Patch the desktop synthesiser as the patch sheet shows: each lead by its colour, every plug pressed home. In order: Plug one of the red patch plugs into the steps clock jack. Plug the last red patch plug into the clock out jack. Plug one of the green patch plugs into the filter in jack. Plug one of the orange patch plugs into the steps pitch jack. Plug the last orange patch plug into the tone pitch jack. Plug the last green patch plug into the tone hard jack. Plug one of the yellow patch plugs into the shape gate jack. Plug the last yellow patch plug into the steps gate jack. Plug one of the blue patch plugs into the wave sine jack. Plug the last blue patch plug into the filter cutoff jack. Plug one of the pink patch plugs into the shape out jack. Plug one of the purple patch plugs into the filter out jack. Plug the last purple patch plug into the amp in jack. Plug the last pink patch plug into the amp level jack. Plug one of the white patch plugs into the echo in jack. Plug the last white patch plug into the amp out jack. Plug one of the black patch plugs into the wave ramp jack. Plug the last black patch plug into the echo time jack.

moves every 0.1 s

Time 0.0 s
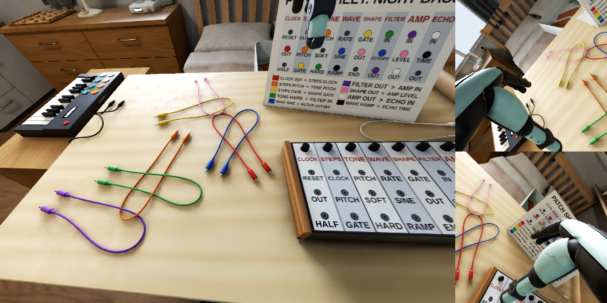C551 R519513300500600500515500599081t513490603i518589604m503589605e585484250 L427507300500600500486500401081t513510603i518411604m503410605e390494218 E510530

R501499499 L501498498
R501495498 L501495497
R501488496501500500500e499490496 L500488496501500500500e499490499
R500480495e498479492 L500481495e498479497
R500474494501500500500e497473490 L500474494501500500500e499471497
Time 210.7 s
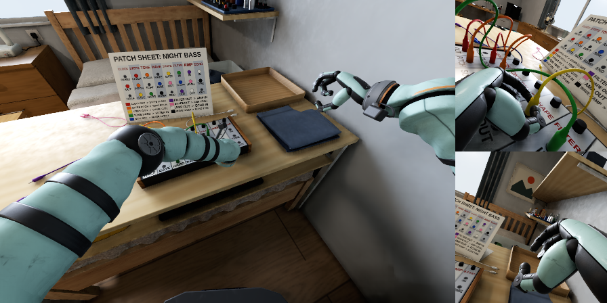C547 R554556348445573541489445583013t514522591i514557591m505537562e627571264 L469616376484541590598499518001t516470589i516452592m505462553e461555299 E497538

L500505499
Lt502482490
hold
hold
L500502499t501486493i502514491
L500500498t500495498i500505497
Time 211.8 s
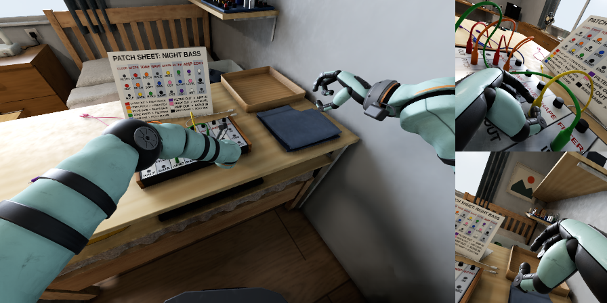C547 R555556347445573541489445583013t514522591i514557591m505537562e627571263 L470614373484541590598499517004t516472590i515450592m505462553e461550298 E497538

L502480483t499506501i499493499m500501504
L501478483t499504501m500500505
L501476485m500500505
L499477491m500500505
L496479498500500501500m500501504
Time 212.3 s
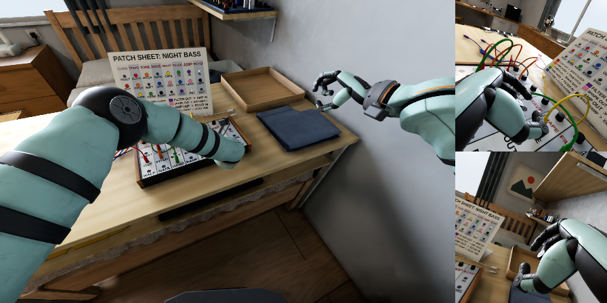C547 R554556347445573541489445583013t514522591i514557591m505537562e627571263 L471603365485541590598499517012t515478591i514443591m505462559e459537298 E497538

L493474501497504500500m500501503
L491468501493509499500
L489465501488515499500m500500501
L486465502485519500500
L481469504484520501500
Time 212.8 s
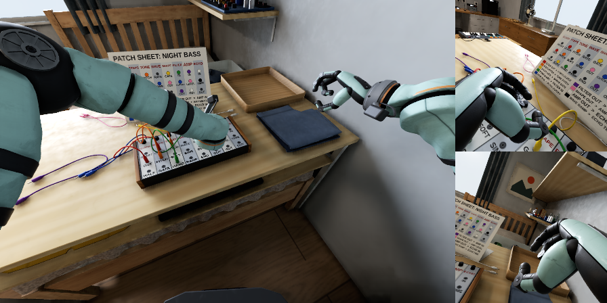C547 R554556347445573541489445583013t514522591i514557591m505537562e627571263 L466587366504556583600500496012t515478591i514443591m505463562e443518295 E497538

L475474505483521503500e446480486
L470480506484521504500
L467487508485521504500
L466493508485521506500
L465497508485521507500
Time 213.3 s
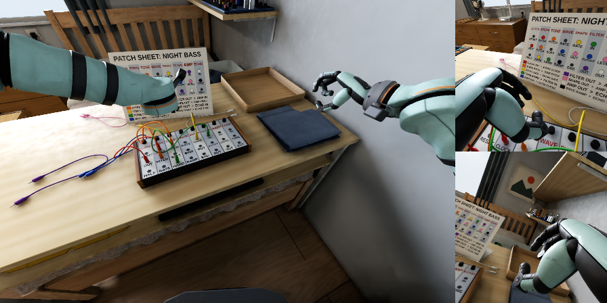C547 R555556347445573541489445583013t514522591i514557591m505537562e627571263 L451579370526579555590500457012t515478591i514443591m505463562e417511286 E497538

L466499508486521508500
L467502508487521510500
L468506508488521511500
L471509507489520511500
L478513505492517510500
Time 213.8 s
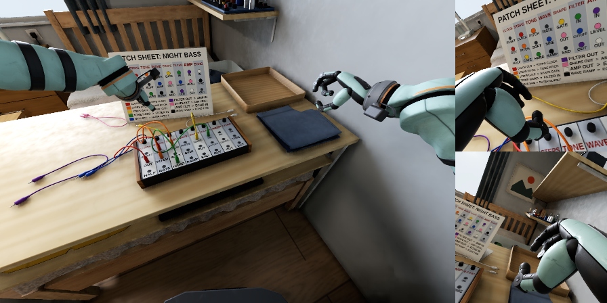C547 R555556347445573541489445583013t514522591i514557591m505537562e627571263 L434582373526594522566499425012t515478591i514443591m505463562e407515283 E497538

L485516503495512507500
L491513501497506504500
L494509500
L497504499
L499500498
